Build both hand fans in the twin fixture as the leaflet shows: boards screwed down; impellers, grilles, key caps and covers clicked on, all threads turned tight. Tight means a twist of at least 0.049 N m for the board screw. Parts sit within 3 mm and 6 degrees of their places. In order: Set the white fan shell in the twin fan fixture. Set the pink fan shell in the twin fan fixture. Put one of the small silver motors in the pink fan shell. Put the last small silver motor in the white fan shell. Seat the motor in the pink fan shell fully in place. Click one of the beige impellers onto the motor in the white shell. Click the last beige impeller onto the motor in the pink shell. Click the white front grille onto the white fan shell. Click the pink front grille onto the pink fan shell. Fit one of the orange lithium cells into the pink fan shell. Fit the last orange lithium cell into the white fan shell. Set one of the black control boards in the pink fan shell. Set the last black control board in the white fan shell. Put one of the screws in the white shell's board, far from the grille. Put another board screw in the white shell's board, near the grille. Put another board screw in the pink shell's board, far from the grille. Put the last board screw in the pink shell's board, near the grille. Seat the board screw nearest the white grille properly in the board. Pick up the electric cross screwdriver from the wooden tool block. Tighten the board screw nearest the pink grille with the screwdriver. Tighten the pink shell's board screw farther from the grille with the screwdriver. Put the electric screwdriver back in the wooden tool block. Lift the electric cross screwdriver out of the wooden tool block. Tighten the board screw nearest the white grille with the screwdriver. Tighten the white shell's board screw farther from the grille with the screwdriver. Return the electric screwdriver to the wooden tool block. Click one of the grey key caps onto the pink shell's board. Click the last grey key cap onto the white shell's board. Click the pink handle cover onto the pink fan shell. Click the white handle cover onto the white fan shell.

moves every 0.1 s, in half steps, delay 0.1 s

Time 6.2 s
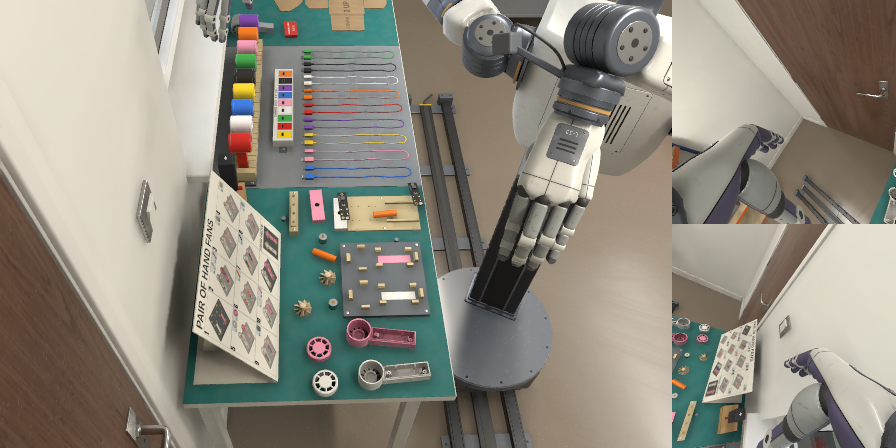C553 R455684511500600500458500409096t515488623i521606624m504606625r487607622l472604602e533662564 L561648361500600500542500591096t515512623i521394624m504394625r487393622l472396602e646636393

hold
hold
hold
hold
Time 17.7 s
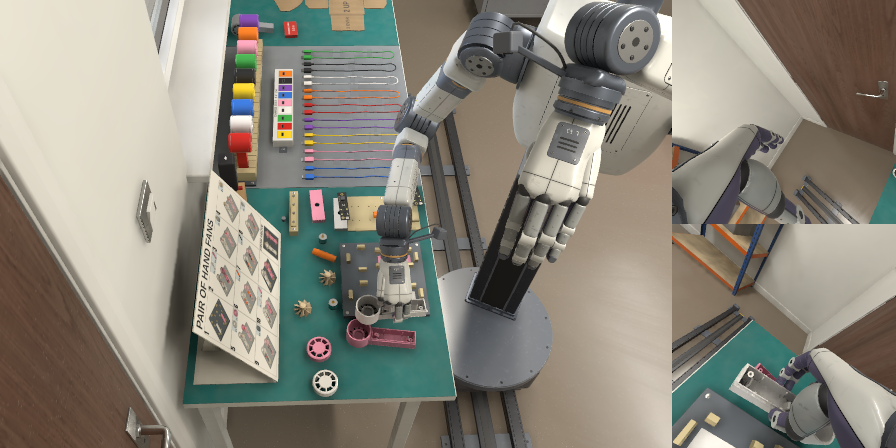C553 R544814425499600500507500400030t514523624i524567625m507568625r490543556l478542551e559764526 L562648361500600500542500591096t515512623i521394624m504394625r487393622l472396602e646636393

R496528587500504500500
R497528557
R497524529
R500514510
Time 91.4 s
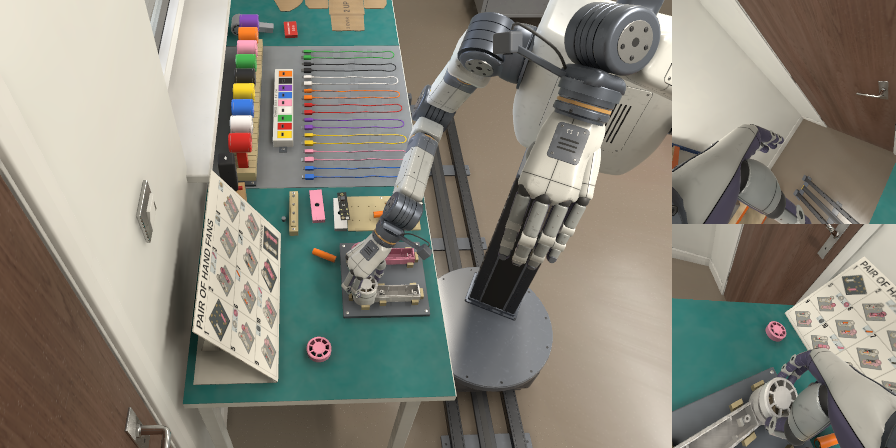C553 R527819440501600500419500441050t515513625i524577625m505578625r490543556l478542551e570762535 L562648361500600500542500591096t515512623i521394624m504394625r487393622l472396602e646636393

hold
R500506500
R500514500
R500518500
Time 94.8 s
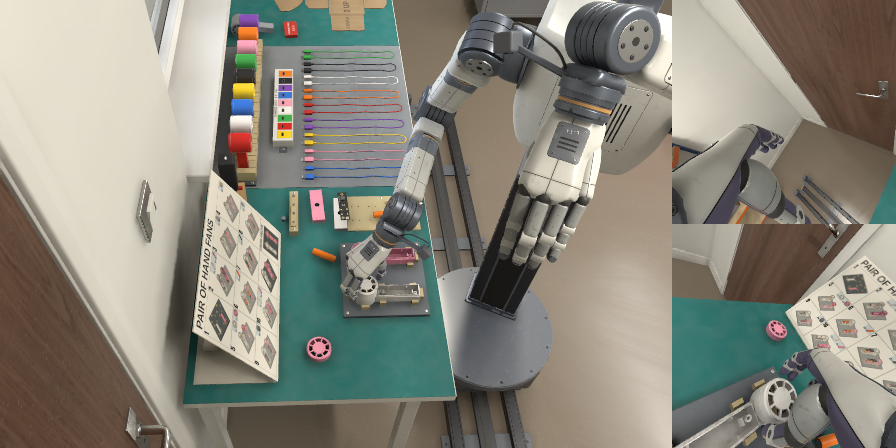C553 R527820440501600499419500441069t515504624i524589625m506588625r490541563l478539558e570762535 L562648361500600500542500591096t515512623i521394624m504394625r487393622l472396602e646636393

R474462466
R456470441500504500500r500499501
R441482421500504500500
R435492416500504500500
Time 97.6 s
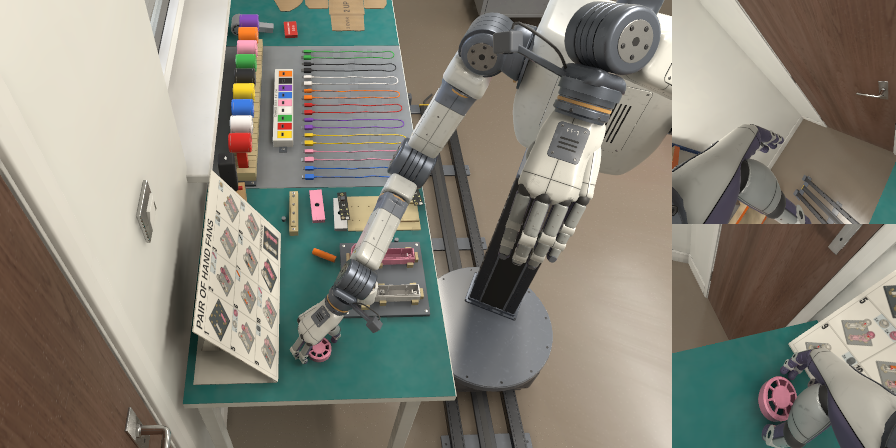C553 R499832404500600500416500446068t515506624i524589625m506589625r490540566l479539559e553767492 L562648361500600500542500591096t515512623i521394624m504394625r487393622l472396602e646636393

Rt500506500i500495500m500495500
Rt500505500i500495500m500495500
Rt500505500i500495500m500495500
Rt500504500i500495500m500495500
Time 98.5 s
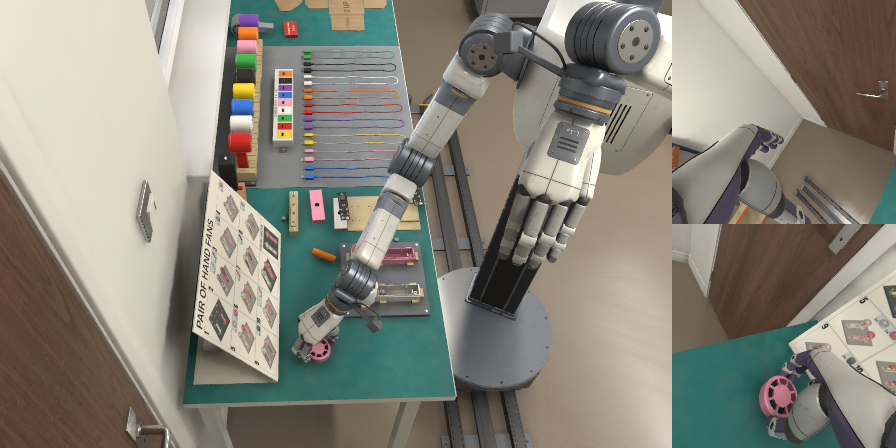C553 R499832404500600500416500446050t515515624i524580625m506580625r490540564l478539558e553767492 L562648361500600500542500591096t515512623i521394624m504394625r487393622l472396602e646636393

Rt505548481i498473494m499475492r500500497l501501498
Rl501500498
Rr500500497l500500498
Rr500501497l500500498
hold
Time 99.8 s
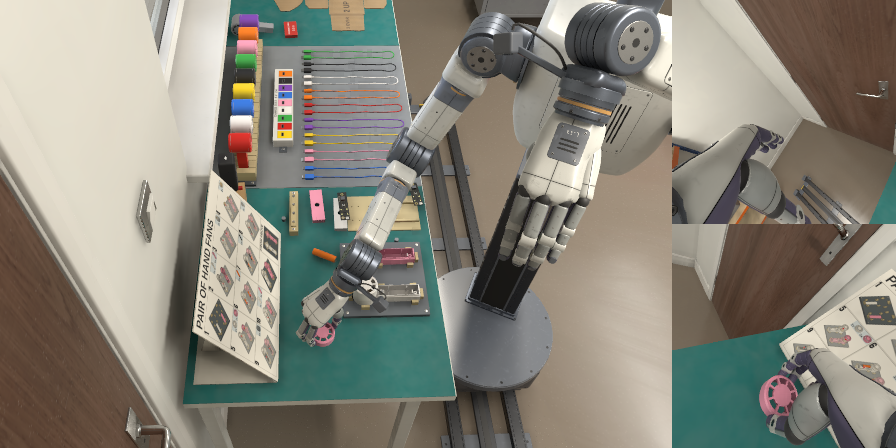C553 R502820411500600500418499443049t515516624i525580625m505580625r490542557l478541552e553767503 L562648361500600500542500591096t515512623i521394624m504394625r487393622l472396602e646636393

R539452588501484498500
R541468595501486498500e503466613
R543482597500486500500
R543494602500484500500
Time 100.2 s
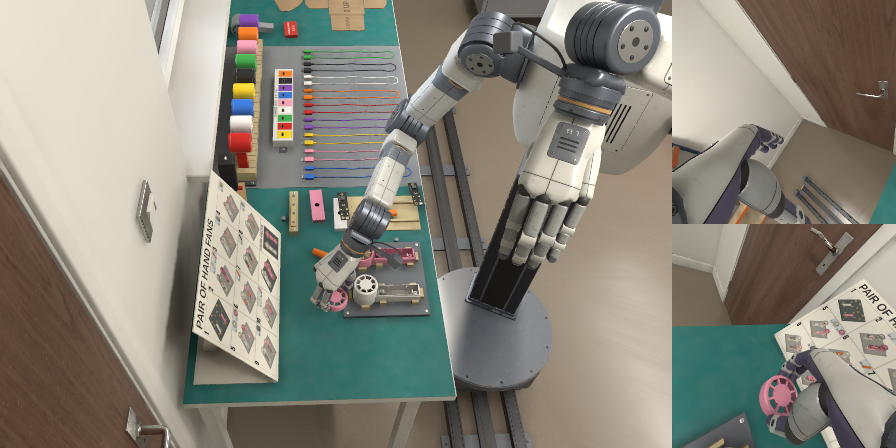C553 R509810429500600500425500434049t515516624i525580625m505580625r490542556l478541551e553762525 L562648361500600500542500591096t515512623i521394624m504394625r487393622l472396602e646636393

R544502601500484500500
R543510602501486498500
R543514599501486498500
R541520595500486500500
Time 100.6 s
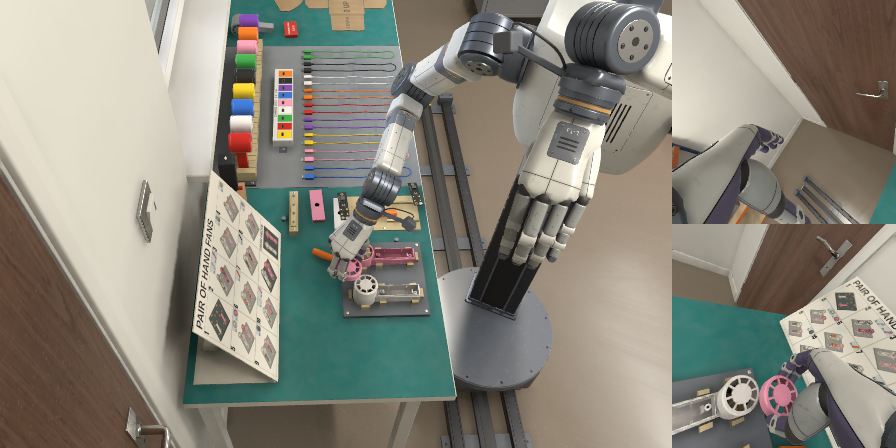C553 R518809449500600500432499427049t515516624i525580625m505580625r490542556l478541551e557752547 L562648362500600500542500591096t515512623i521394624m504394625r487393622l472396602e646636393

R537522587498488499500
R528526567500490500500
R517524540500494500500
R507518516
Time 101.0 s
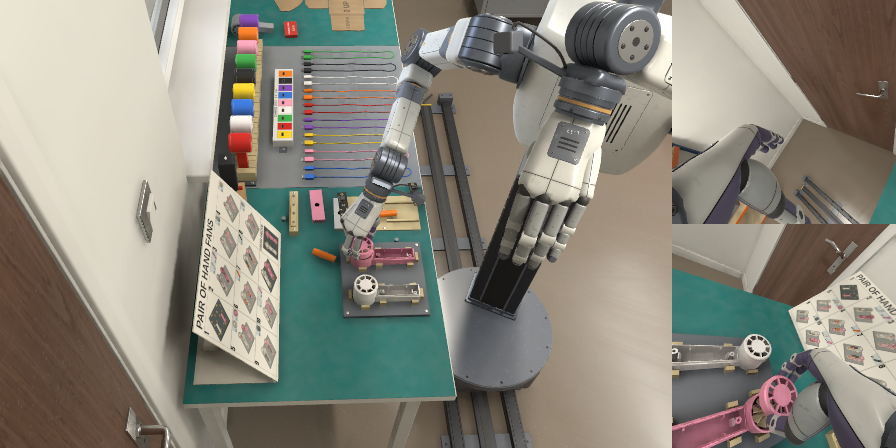C553 R525813466500600499438499421049t515516624i525580625m505580625r490542556l478541551e563740562 L562648362500600500542500591096t515512623i521394624m504394625r487393622l472396602e646636393

hold
R500502500
hold
hold
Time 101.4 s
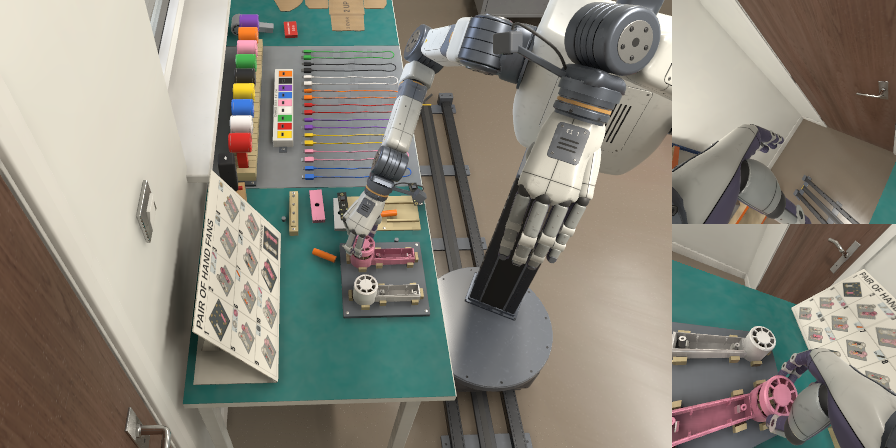C553 R526816469500600499439499421049t515516624i525580625m505580625r490542556l478541551e565739563 L562648361500600500542500591096t515512623i521394624m504394625r487393622l472396602e646636393

R498508499498502499500
R497514497498504499500
R497520497
R498516499
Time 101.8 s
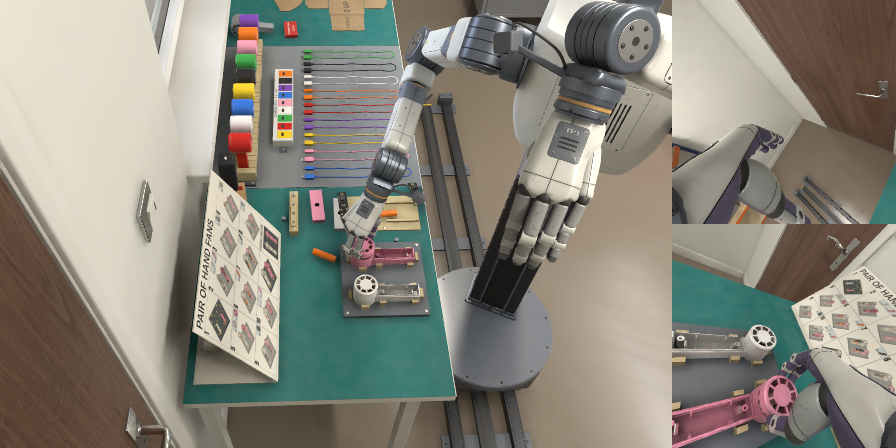C553 R526817468500600499438499422049t515516624i525580625m505580625r490542556l478541551e565740562 L562648361500600500542500591096t515512623i521394624m504394625r487393622l472396602e646636393

R499510502i496472493m501475492r499501499
R499504502
hold
hold
hold
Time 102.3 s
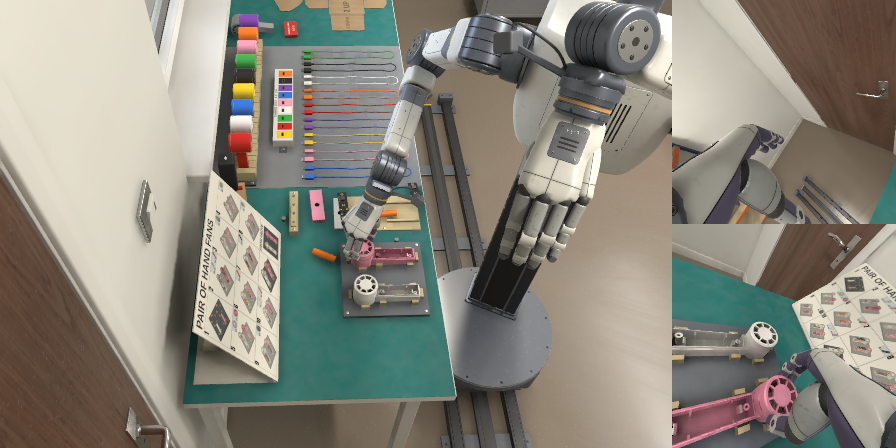C553 R526819468500600499438499422050t515516624i524580625m507580625r490543556l478542551e566741561 L562648361500600500542500591096t515512623i521394624m504394625r487393622l472396602e646636393

R500508500
R500516500
R500522500
R502530501
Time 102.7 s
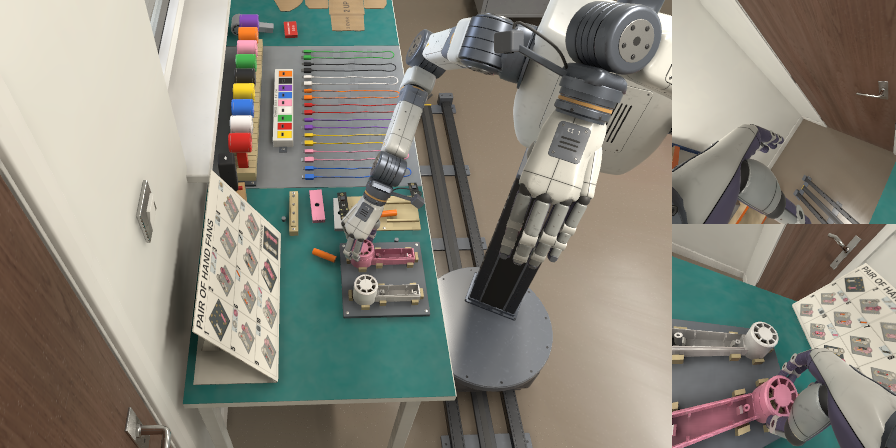C553 R526820468500600498438499422050t514515624i524580625m507580625r490543556l478542551e566741561 L562647362500600500542500591096t515512623i521394624m504394625r487393622l472396602e646636393

R500536503i498474495m499476493
R500540503
R500538503
hold
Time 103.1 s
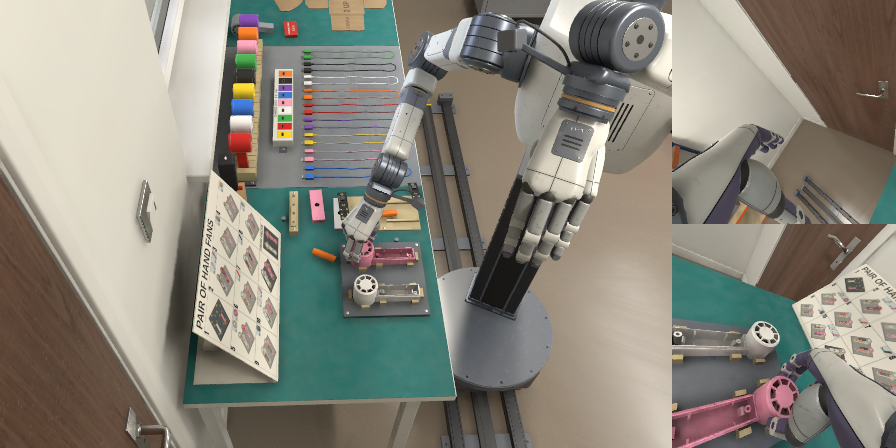C553 R526822468499600498438498422049t514514624i524577625m506578623r490543556l478542551e566742560 L563647362500600500542500591096t515512623i521394624m504394625r487393622l472396602e646636393

hold
R501520506
R501508506
R500498503
R500490503t504539489i498482496m500483496
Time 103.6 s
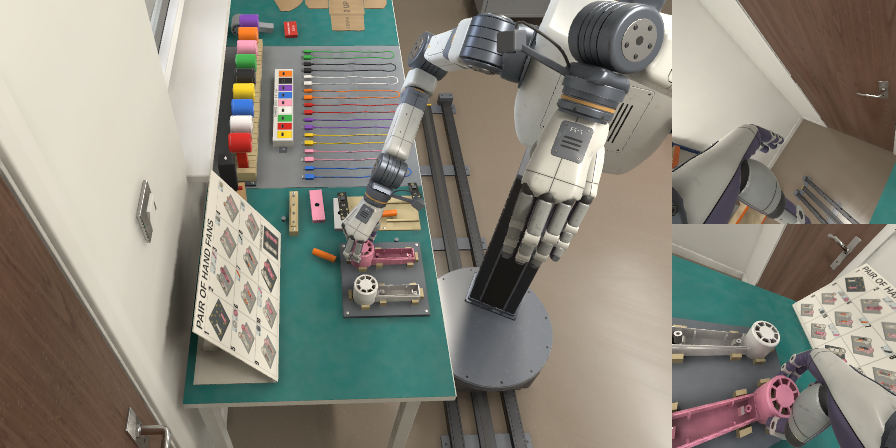C553 R526821468499600498438498422049t514514624i525578625m506578624r490543556l478542551e566742560 L562648362500600500542500591096t515512623i521394624m504394625r487393622l472396602e646636393

R502490504t501514498i499493499m500494499
Rt500499500i500501500m500500499
R502496501t499497500i500503500m500502500
Rt499495500i500504500m500504500
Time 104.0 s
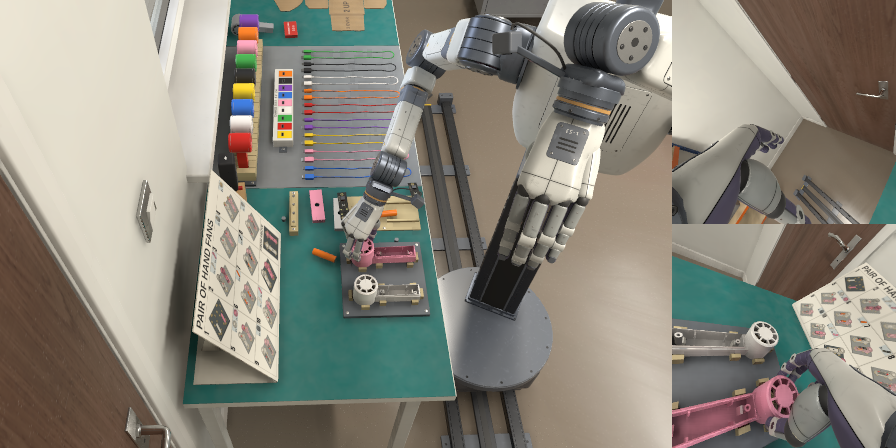C553 R526820468500600499438499422052t515513624i525579625m506580624r490543556l478542551e566741561 L562648361500600500542500591096t515512623i521394624m504394625r487393622l472396602e646636393

Rt500488500i499512500m500513501r500498504l500499502
Rt501491500i499509500m501514501r500499504l501498505
Rt501496500i499504500m501508500r500498507l500499504
Rt501502500m500498500
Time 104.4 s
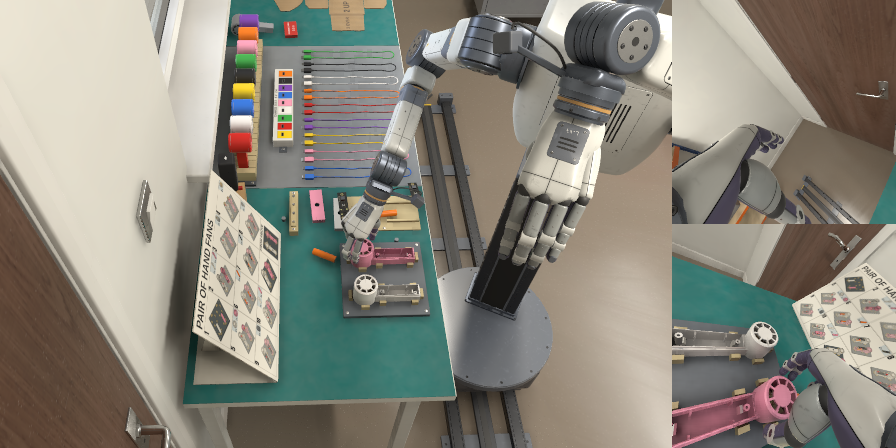C553 R526820468500600499438499422073t514503624i524589625m506591625r490541559l478540553e566741561 L561648361500600500542500591096t515512623i521394624m504394625r487393622l472396602e646636393

R500490500m500494500r500500504l500500502e489492504
R500478500r500500502e488488508
R500472500m500498500r500500502
R500476500r500500502l501500502
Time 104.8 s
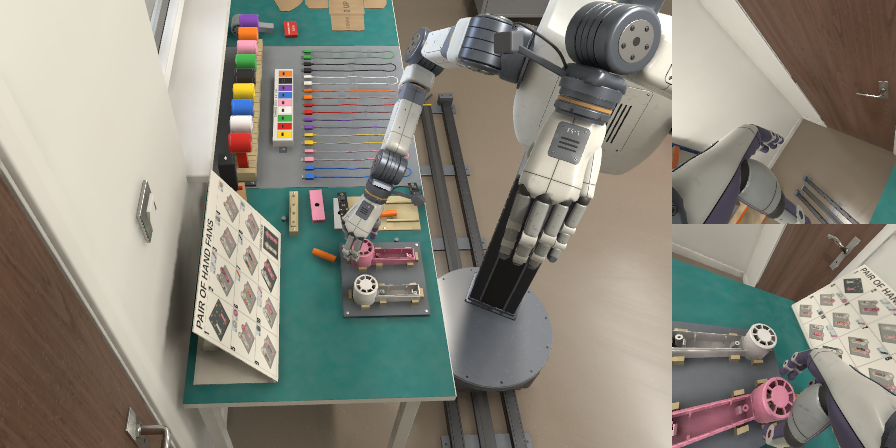C553 R526818468500600499438499422069t515504624i524589625m506589625r490541564l478540557e564740562 L562648361500600500542500591096t515512623i521394624m504394625r487393622l472396602e646636393

R500484500r500500502
hold
Rl500499501
hold
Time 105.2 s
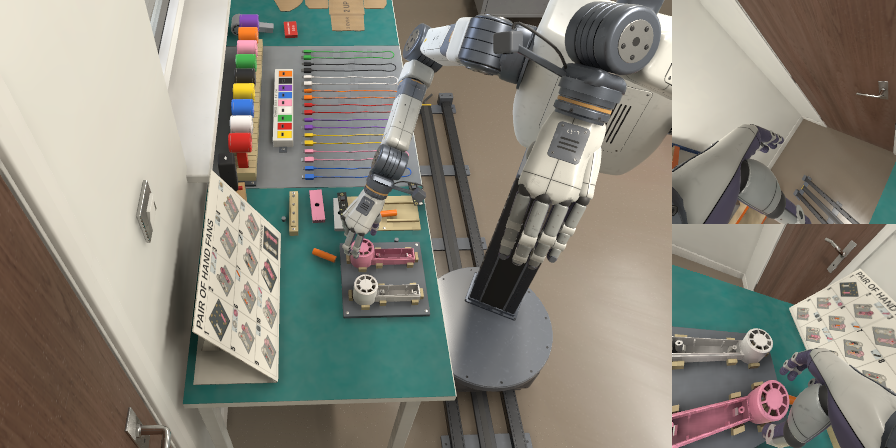C553 R526814468500600499438499422069t515505624i524588625m506588625r490541566l478540559e564739563 L562648361500600500542500591096t515512623i521394624m504394625r487393622l472396602e646636393

hold
Ri500501500m500499500l501500500
Rt500496501i498505501m499489498
Rt500490500i495511500m499467481
Rt500486499i493514498m500460463
Rt500487498i493511497m501471457
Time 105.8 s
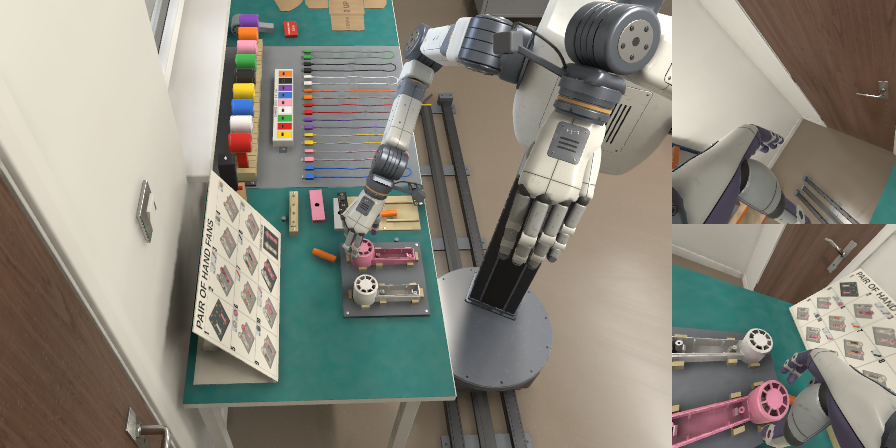C553 R526814468500600499438499422069t515501625i522594626m505574621r490541566l479539559e564739563 L562648361500600500542500591096t515512623i521394624m504394625r487393622l472396602e646636393

Ri496507498m501487471
hold
Rm500498493
hold
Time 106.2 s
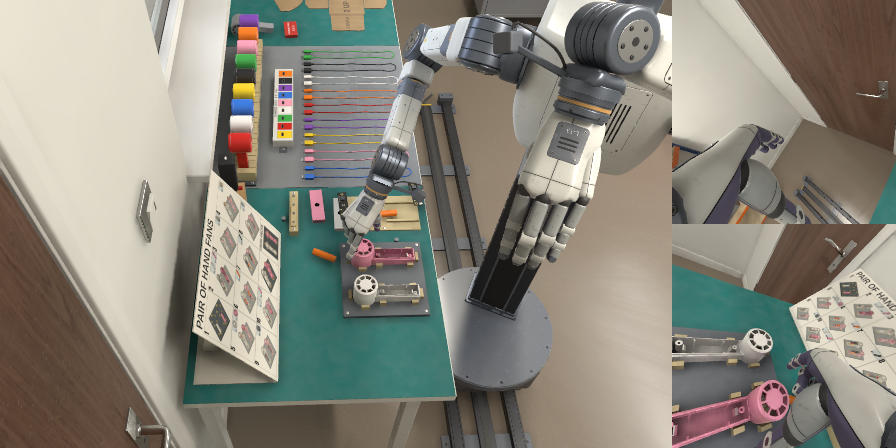C553 R526814468500600499438499422072t515488623i515606623m506544579r490541566l479539559e564739563 L562648361500600500542500591096t515512623i521394624m504394625r487393622l472396602e646636393

R500500500501502498500t500508502i499492502
R492498501503512497500t500516502i499489502
R482496500505524497500
R467494502510540498500t500505500i500494500
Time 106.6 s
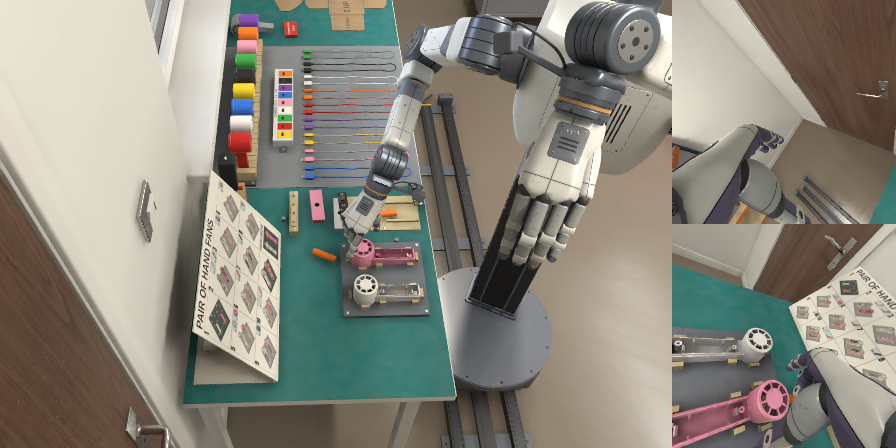C553 R525814468501600499436500423062t515494624i515599625m506543574r490541566l479539559e564739562 L562648361500600500542500591096t515512623i521394624m504394625r487393622l472396602e646636393

R456492503515552497500t500502499i500495500
R451492504520562498500i500496500
R448494504521566499500t500509500i500492501m500500499r500500499
R449498502522566502500t500501500i500499500m500500501r500499500
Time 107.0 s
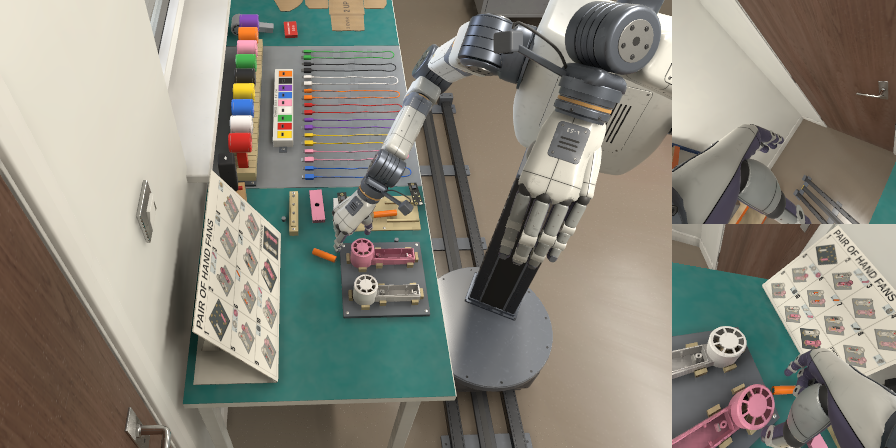C553 R518813469505600507414508449050t515502624i515592625m506543574r490541566l479539559e571750553 L562647362500600500542500591096t515512623i521394624m504394625r487393622l472396602e646636393

R448500504522564502500m500500501e496558407
R451506504522564505500m500500501e486550403
R453512503523564506500
R463522501524562509500
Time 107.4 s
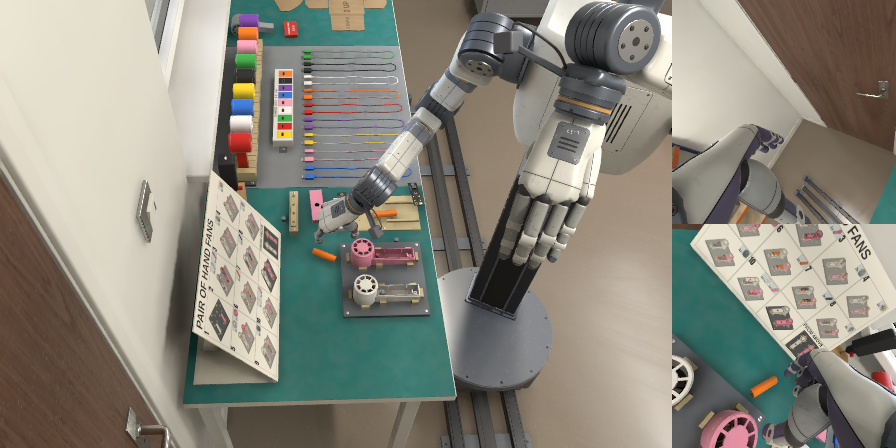C553 R508813471509598518401511493048t515504624i515590625m506543575r490540566l479539559e572762535 L562648361500600500542500591096t515512623i521394624m504394625r487393622l472396602e646636393

R470528499525560510500
R480530499521548509500e474516430
R487524500515534507500e465504461
R493514502509518505500e473498486
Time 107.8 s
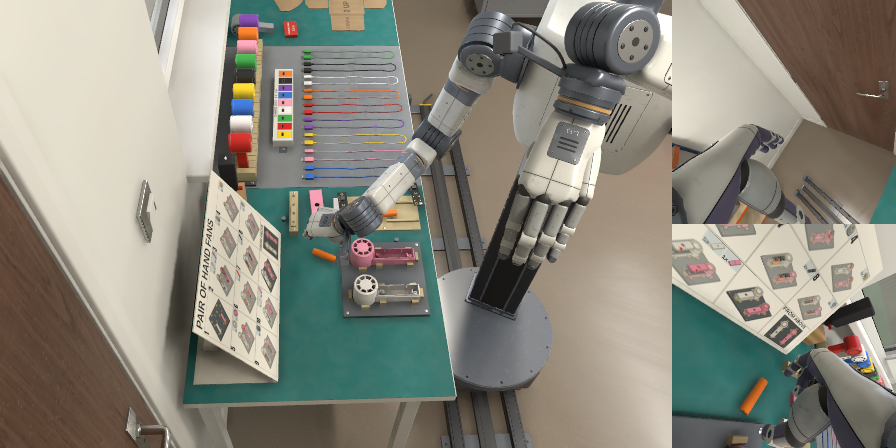C553 R502817471513595528406503533048t515504624i515591625m506543575r490540566l479539559e569769516 L562648361500600500542500591096t515512623i521394624m504394625r487393622l472396602e646636393

hold
hold
hold
hold
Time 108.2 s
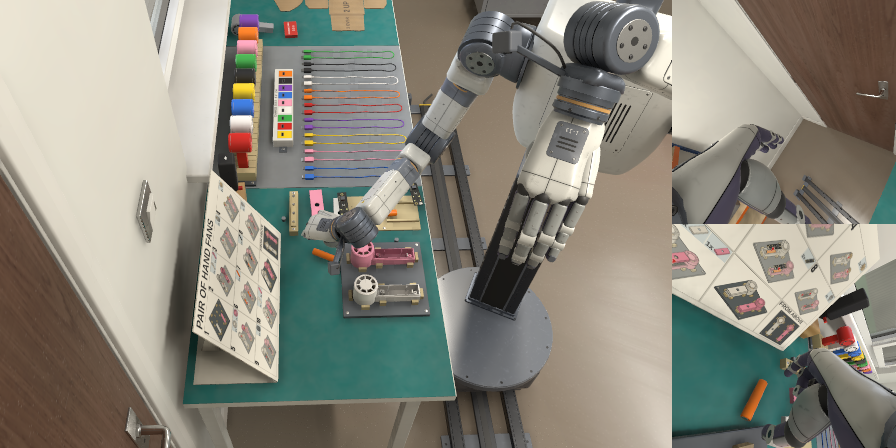C553 R501819471514594531409500541048t515504624i515591625m506543575r490540566l479539559e566769514 L561648362500600500542500591096t515512623i521394624m504394625r487393622l472396602e646636393

R498516499
R496534499
R498550499500502500500
R498552499
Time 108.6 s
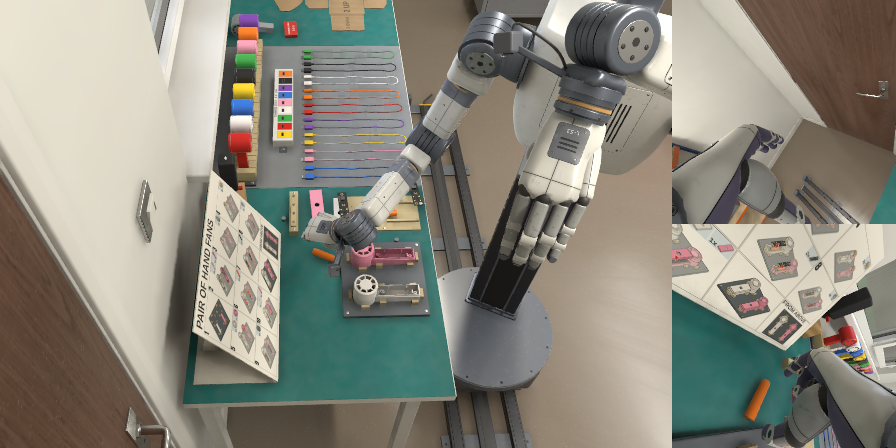C553 R501822471514594531409500541048t515504624i515591625m506543575r490540566l479539559e566769514 L562648361500600500542500591096t515512623i521394624m504394625r487393622l472396602e646636393

R501544498
R500530500
R500516500
hold
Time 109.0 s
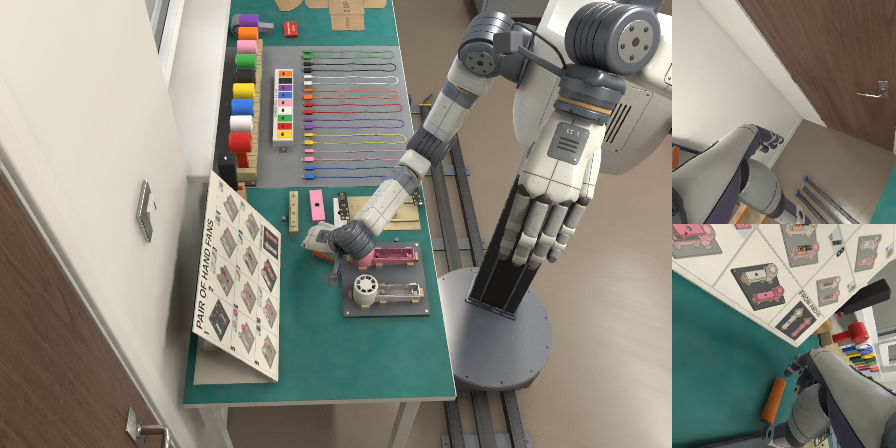C553 R501831471514594531409500542048t515504624i515591625m506543575r490540566l479539559e566769511 L562648361500600500542500591096t515512623i521394624m504394625r487393622l472396602e646636393

Rt500498500
Rt500505500i501495500
hold
Ri500495500
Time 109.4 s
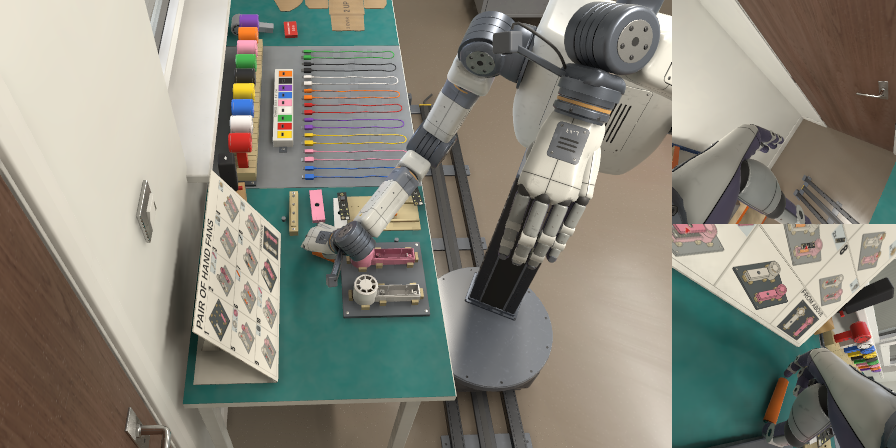C553 R501832471514594531409500542044t515507624i515588625m506543575r490540566l479539559e566769511 L562648361500600500542500591096t515512623i521394624m504394625r487393622l472396602e646636393

Rt500504500i500495500
R500500500t500501500i500497500m500500499
Rt500506500i500494500m500500498r500501498l500500499
Rt500511500i500490500m500500497r500500497l500500497
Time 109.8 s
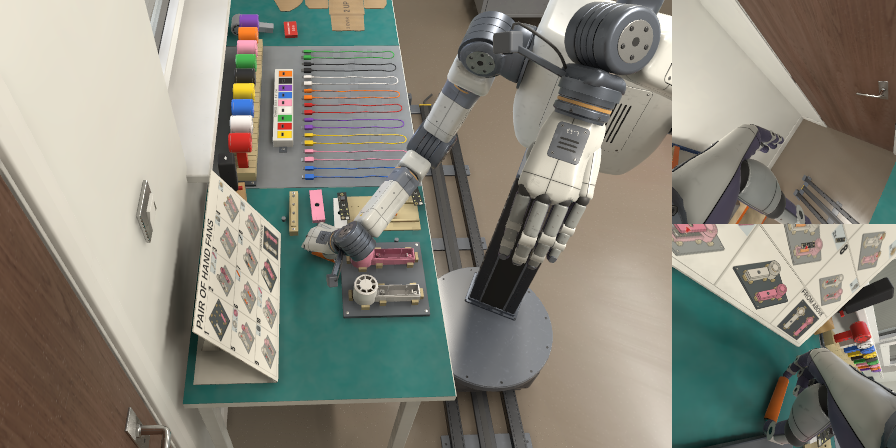C553 R501832471514594531409500542041t515508624i515586625m506543574r490540566l479539559e566769511 L562648361500600500542500591096t515512623i521394624m504394625r487393622l472396602e646636393

Rt501512500i501489500m500500497l501500497
Rt500513499i501488499m500500497r500500497
Rm500500497r500500497l501501498
Rm500500497l501500498
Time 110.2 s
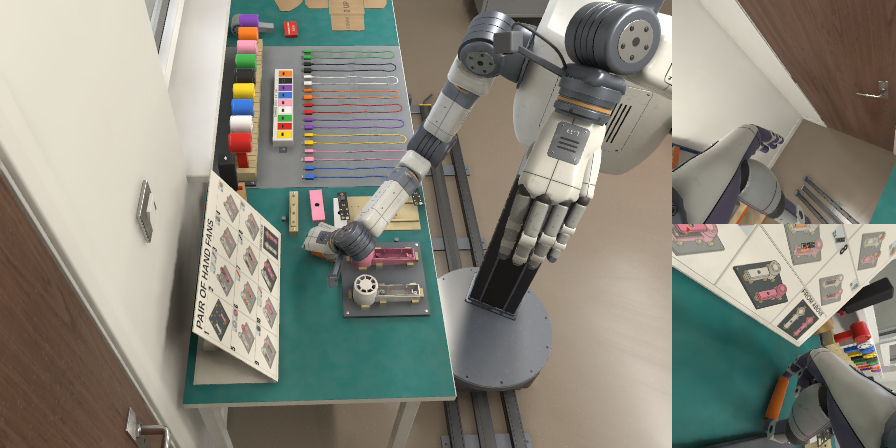C553 R501832471514594531409500542039t515510625i515585625m506544571r490540563l479539556e566769511 L562648361500600500542500591096t515512623i521394624m504394625r487393622l472396602e646636393

Rt501512499m500500497r500500497l500500498
Rm500500497l500500498
hold
R500490500i501488500m500500497r500501497l500501498
R500472500
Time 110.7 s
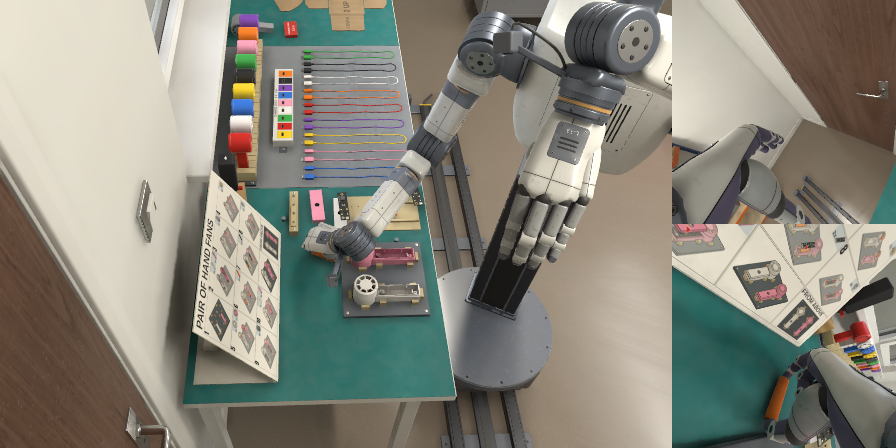C553 R501832471514594531409500542039t515510624i515585625m506544566r490540559l479540553e566769511 L562648361500600500542500591096t515512623i521394624m504394625r487393622l472396602e646636393

R500448500497496500500
R499426502493490499500m500501498r500501499l500501499e497494536
R510412503487484500500e502490551
R532404502483480502500e518488561
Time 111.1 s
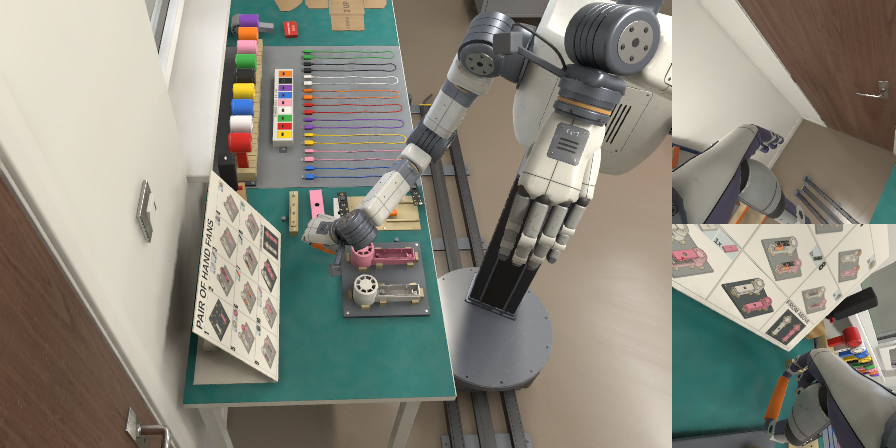C553 R501820471513595528407501538039t515510624i515585626m506544564r490541557l478541552e566769515 L562648361500600500542500591096t515512623i521394624m504394625r487393622l472396602e646636393

R562422499482478500500r500501499e541486564
R592454498483476502500e557482570
R613484497483476502500e551472583
R621498498485478503500r499501499e544464585
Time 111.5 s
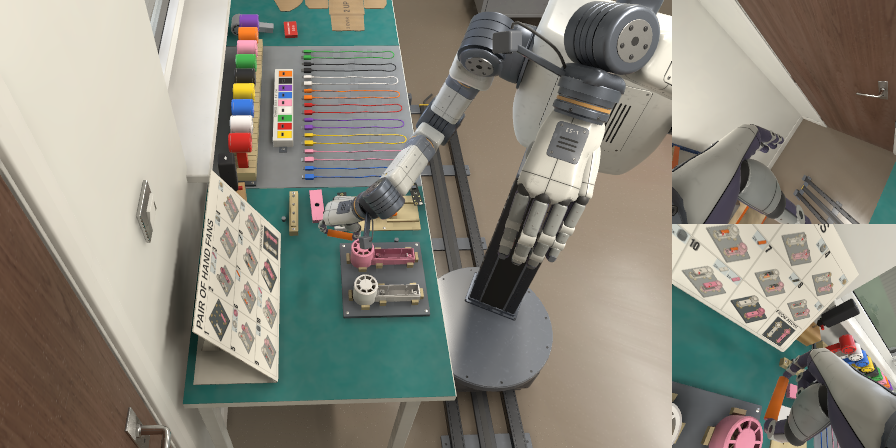C553 R514807470508598518403503522040t515510624i515585626m506545563r490542556l478541551e573766527 L561648362500600500542500591096t515512623i521394624m504394625r487393622l472396602e646636393

R621500498485480503500e534458582
R619502496485480503500e531458572
R605518498483478505500e531458564
R581548499483476505500e528462554
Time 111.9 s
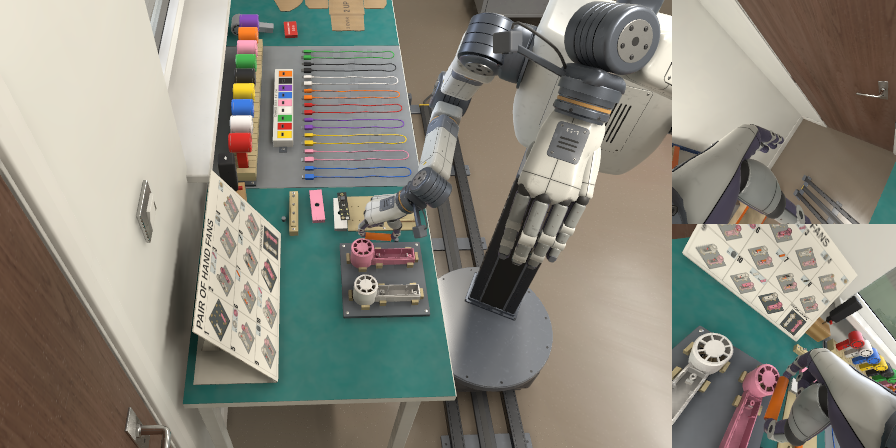C553 R538807469503600508400502508040t515510624i515585626m506545563r490543556l478541551e581758543 L561648362500600500542500591096t515512623i521394624m504394625r487393622l472396602e646636393

R551566500486480504500e517472537
R524564502490488502500e503486518
R506544499494494501500
hold
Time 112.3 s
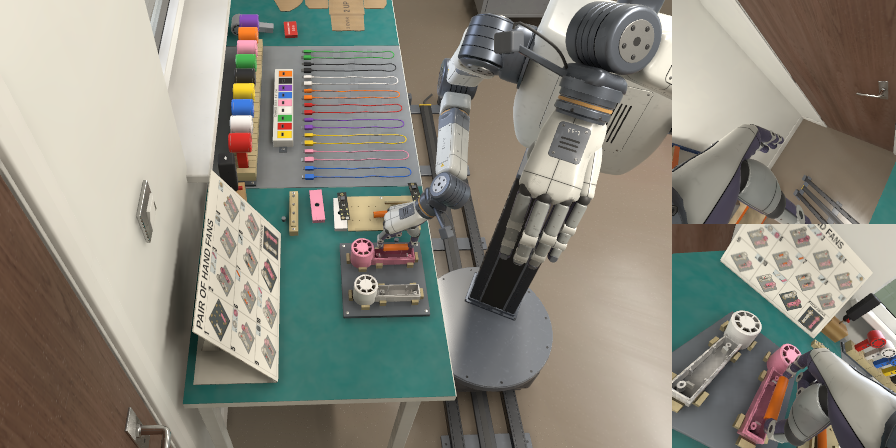C553 R547819469499600500400499496040t515510624i515585626m506545563r490543556l478541551e584753551 L562648361500600500542500591096t515512623i521394624m504394625r487393622l472396602e646636393

R498504499
hold
hold
R498508499
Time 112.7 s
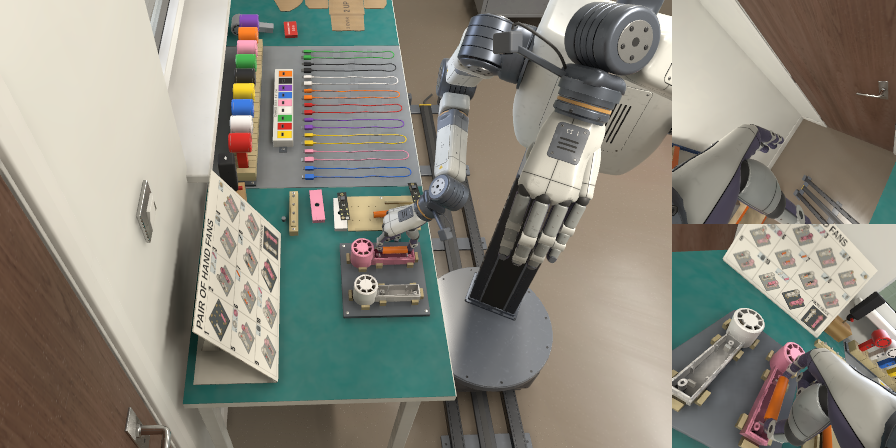C553 R547820469500600500400500495040t515510624i515585626m506545563r490543556l478541551e584753551 L562648361500600500542500591096t515512623i521394624m504394625r487393622l472396602e646636393

R497516500
R498518499
R498514499
hold
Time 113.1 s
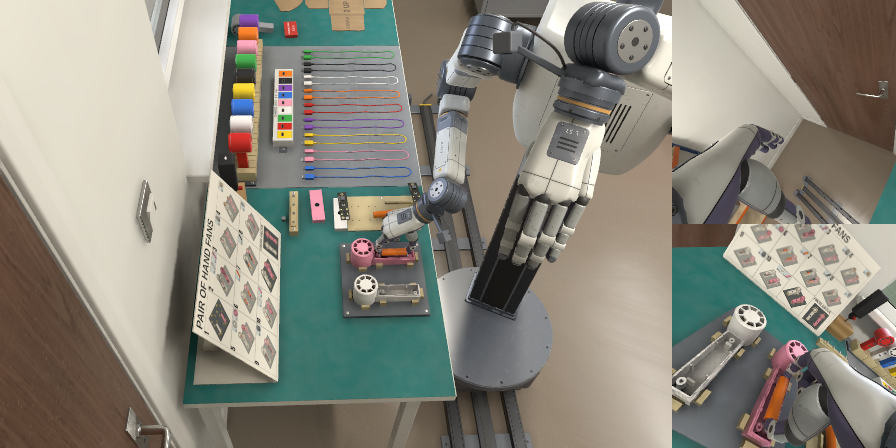C553 R547823469500600500400500495040t515510624i515585626m506545563r490543556l478541551e584753551 L561648361500600500542500591096t515512623i521394624m504394625r487393622l472396602e646636393

R500504500
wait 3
Rt500506500i500494500
Rt500499500i500499500
Rt500498500i500502500
Rt500497500i500503500
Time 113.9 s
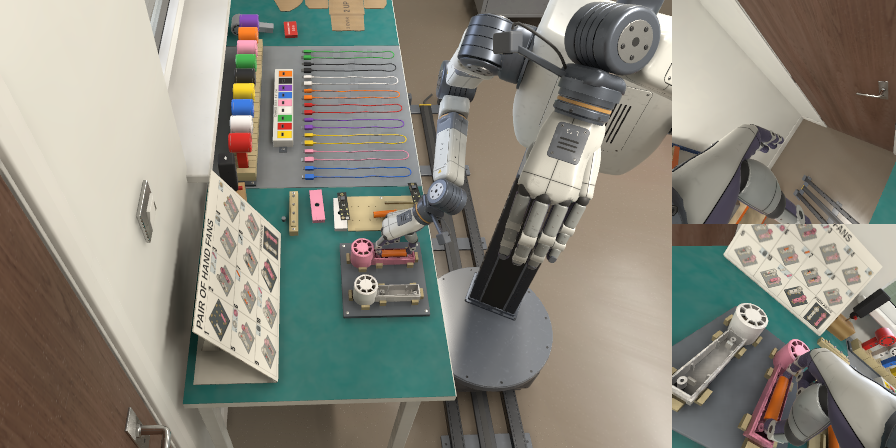C553 R547824469500600500400500495041t515509624i515585626m506545563r490543556l478541551e584753550 L562648361500600500542500591096t515512623i521394624m504394625r487393622l472396602e646636393

hold
Rt500498500i500501500m500500502r500499501l500499501
Rm500499506r501497503l500499504
Rm500500506r500498506l500499503
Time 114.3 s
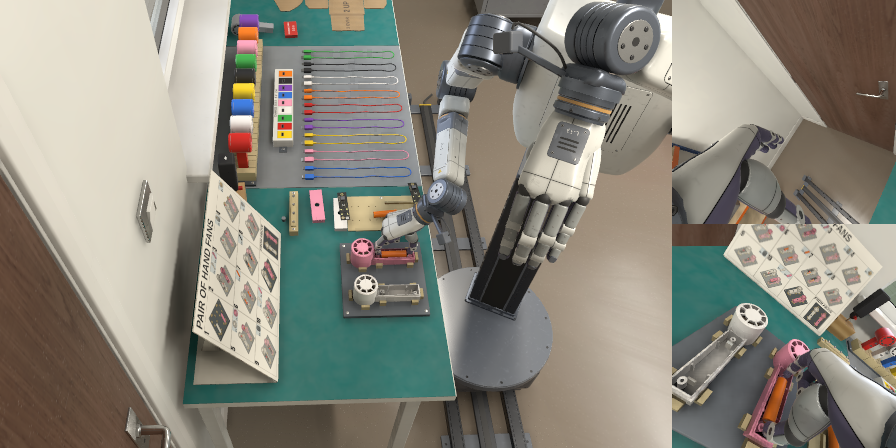C553 R547824469500600500400500495045t515507624i515588626m506545563r490542556l478541551e584753550 L562648361500600500542500591096t515512623i521394624m504394625r487393622l472396602e646636393

R500494500t500499500m500500506r500499504l501499506
R500482500m500500506r500500503
R500480500t500511500i500489500m500499505r500500505l501499505
Rr500500505
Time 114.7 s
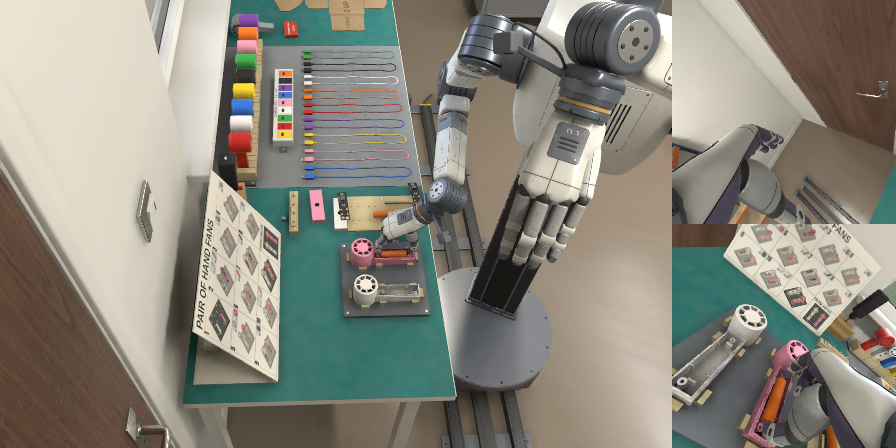C553 R547822469500600500400500495045t515506624i515588626m506544571r490540561l478540557e584753551 L562648361500600500542500591096t515512623i521394624m504394625r487393622l472396602e646636393

Rt500511500i500489500
Rt500500499i500498500
R500500500t500504499i500494499m500500499r500500499l500500498
Rt500502500i500497500m500501500r500501500l500500499
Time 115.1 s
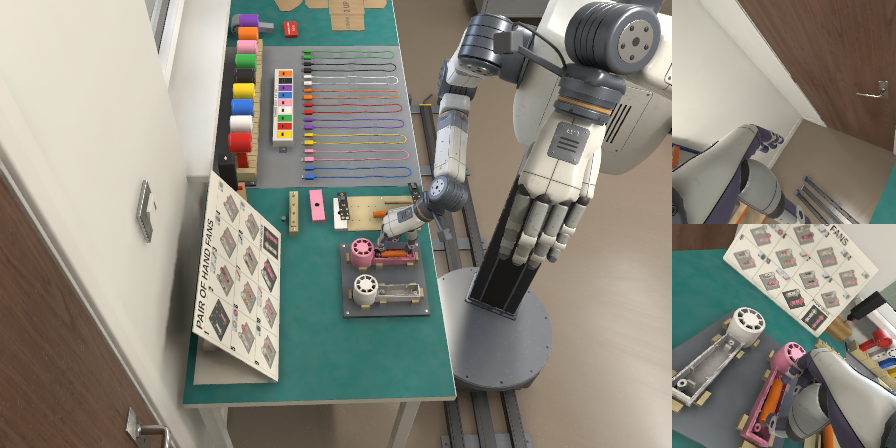C553 R547821469500600500400500495028t515517624i515576626m506543574r490540566l479539560e584753551 L562648361500600500542500591096t515512623i521394624m504394625r487393622l472396602e646636393

Rr500501500
Rt500502500i500497500
Rt500507499i500492499m500500498r500500498l500500499
Rt500501500i500501500m500500501r500499500l500500501
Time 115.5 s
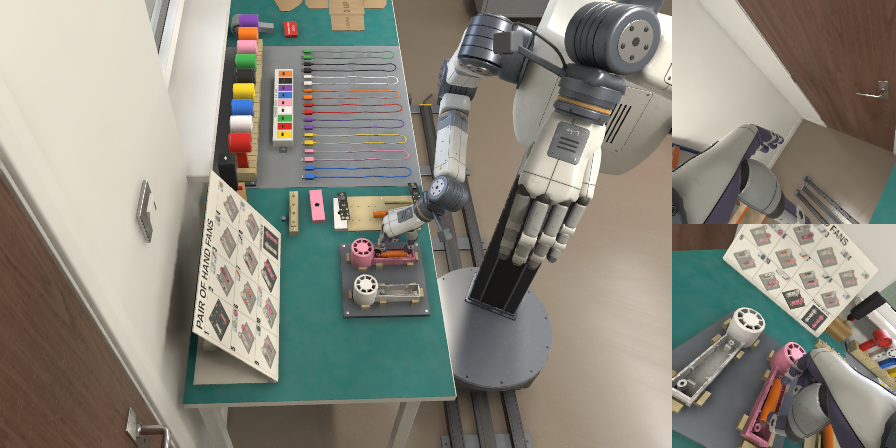C553 R547821469500600500400500495025t515519624i515573626m506544574r490541566l479539559e584753551 L562648361500600500542500591096t515512623i521394624m504394625r487393622l472396602e646636393

hold
Rr500500501
R500504500
R500512500
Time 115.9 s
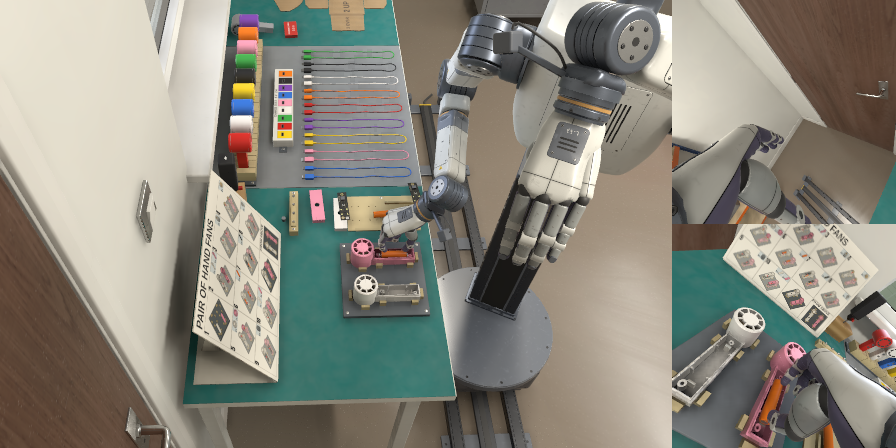C553 R547821469500600500400500495023t515520624i515574625m506544575r490540566l478539560e584753551 L562648361500600500542500591096t515512623i521394624m504394625r487393622l472396602e646636393

R500520500
R500524500
R500526500
R499528502i499500500
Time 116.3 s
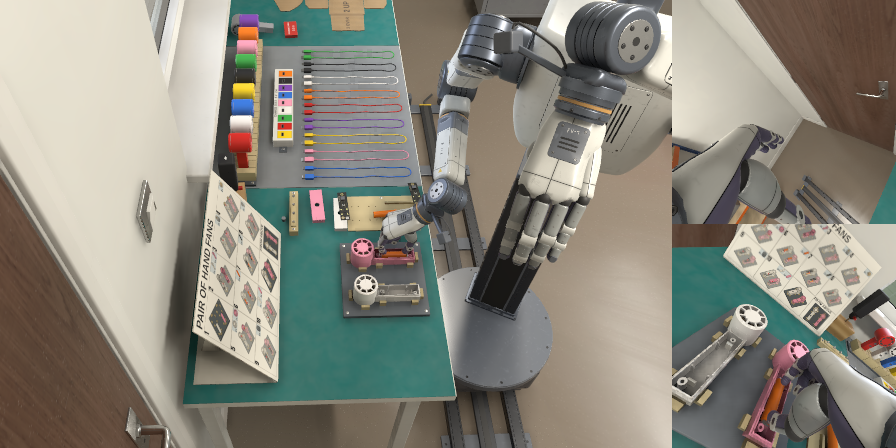C553 R547824469500600500400500495024t515520624i515574625m506544575r490540566l478539560e584753550 L562648361500600500542500591096t515512623i521394624m504394625r487393622l472396602e646636393

R500524503
hold
hold
hold
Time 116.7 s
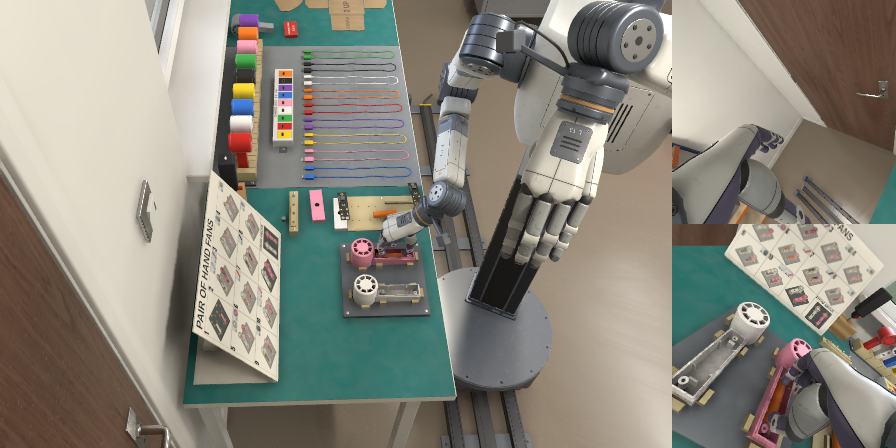C553 R547825468499600499400499495025t514519624i515574625m506544575r490540566l478539560e584754549 L562647362500600500542500591096t515512623i521394624m504394625r487393622l472396602e646636393

R501500506t502501501i500499500e496498505
R499482514t502493501i500507500e496490515
R495468545502498501500t502479501i501521500e490464544
R494466577500496500500t500482500i500518500e486434571
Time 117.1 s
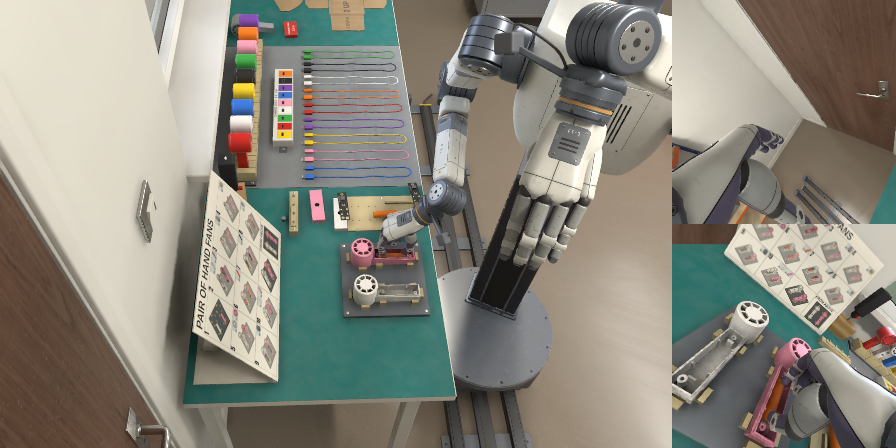C553 R546824469500600500400500495026t515519625i515575625m506544575r490540566l478539560e584753551 L562648361500600500542500591096t515512623i521394624m504394625r487393622l472396602e646636393

R493476603500494500500
R491486612498492499500t499497499
R489492612500492500500
R489494602500492500500e478400562
